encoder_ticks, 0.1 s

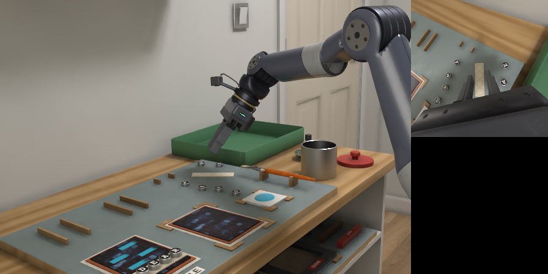R joints 46 36 65 35 67 -76, 538 -331 90, 55 18 -81, 32 -95 1, 29. Torso joints 295. Camera 297 832 414, 21 -95 -25, -98 -21 -4
2575,2454,2785,2444,2808,1187,29,295

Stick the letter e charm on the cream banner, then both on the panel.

2606,2568,2609,2435,2920,1131,29,295
